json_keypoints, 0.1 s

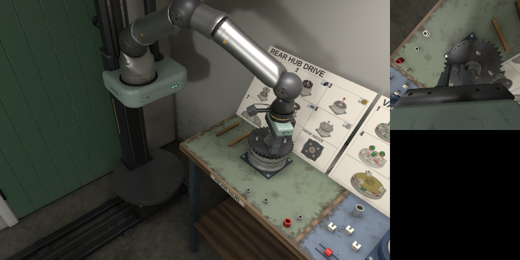R 693 108 909, 1 0 -100, -84 54 0, 24. Base. Camera 1063 -514 1559, -59 48 -65, 62 78 1
{"arm": {"points": [691.9, 107.7, 1028.7, 711.2, 95.6, 908.8, 673.9, 119.6, 908.6]}, "base": [0.0, 0.0, 0.000]}

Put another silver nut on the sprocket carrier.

{"arm": {"points": [691.8, 107.7, 1039.5, 711.3, 95.8, 919.6, 673.8, 119.5, 919.4]}}
